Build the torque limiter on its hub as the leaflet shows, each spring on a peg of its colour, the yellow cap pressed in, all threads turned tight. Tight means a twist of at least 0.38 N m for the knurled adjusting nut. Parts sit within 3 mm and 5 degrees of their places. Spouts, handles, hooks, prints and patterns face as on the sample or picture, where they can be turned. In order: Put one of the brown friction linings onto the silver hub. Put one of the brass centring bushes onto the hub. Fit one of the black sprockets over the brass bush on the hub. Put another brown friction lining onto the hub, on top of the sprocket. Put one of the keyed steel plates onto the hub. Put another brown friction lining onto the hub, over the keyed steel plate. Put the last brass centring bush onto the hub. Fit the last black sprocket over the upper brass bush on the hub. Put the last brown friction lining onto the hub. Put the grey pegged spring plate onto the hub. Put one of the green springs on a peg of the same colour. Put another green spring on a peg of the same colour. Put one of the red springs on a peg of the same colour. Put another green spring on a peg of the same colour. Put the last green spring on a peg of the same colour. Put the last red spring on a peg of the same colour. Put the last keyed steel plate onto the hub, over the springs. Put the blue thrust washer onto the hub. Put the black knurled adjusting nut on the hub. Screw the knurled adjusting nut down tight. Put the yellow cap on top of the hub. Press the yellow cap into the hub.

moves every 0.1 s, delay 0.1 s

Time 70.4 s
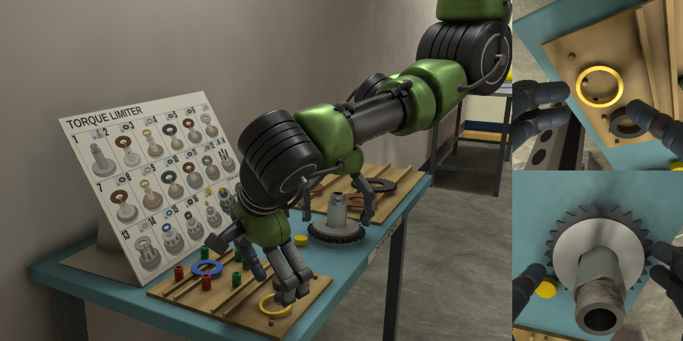C516 R539586470500600500599500490095t500443645i512555647m488555647e622510521 L506589402517598511445500584044t500532630i512470630m488470631e575511429

R493493548500510500500
R492497558501512500500
R491499566501514500500
R490500571501515500500
R490500574500515500500
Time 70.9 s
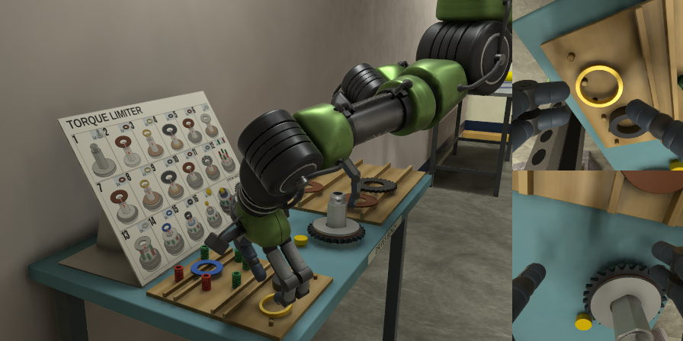C516 R536584491500600500597500475095t500443645i512555647m488555647e627511526 L506589402517598511445500584044t500532630i512470630m488470631e575511429

R489500574500515500500
R490501570501515500500
R491501565501514501500
R493500556501512501500
R494500548501510501500
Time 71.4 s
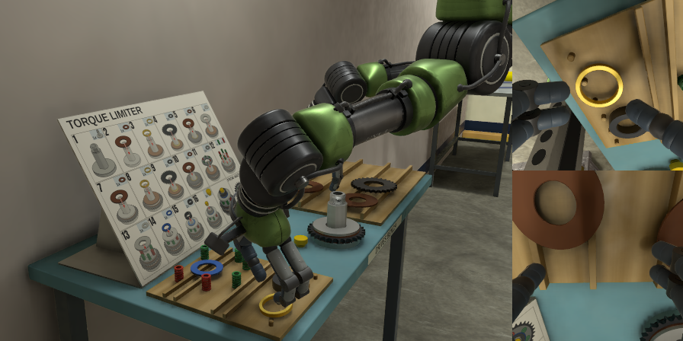C516 R532585520500600499589499455095t500443645i512555647m488555647e630511529 L506589402517598511445500584044t500532630i512470630m488470631e575511429

R495499537501508500500
R496500528501506500500
R498500517
hold
hold
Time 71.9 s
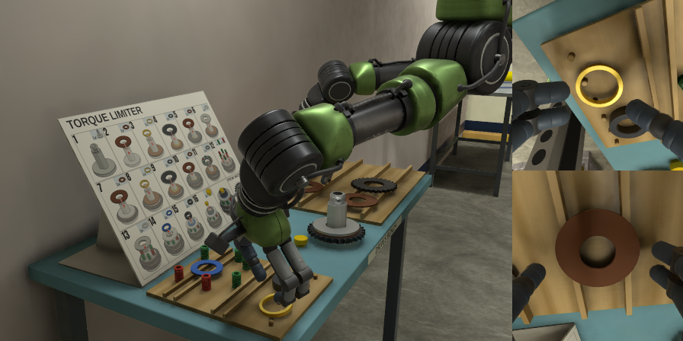C516 R530585533500600500585500447095t500443645i512555647m488555647e629511529 L506589402517598511445500584044t500532630i512470630m488470631e575511429

hold
R502499500
hold
R502501501
R502506501
R502511501
R502514501
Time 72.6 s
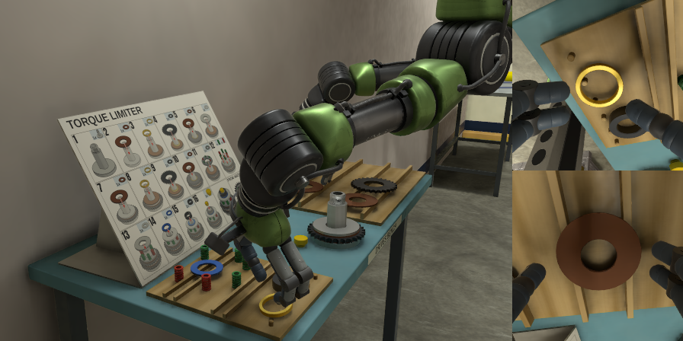C516 R530586533500600500585500447095t500443645i512555647m488555647e629511529 L506589402517598511445500584044t500532630i512470630m488470631e575511429

R501514500
R501513500
R501509500
hold
hold
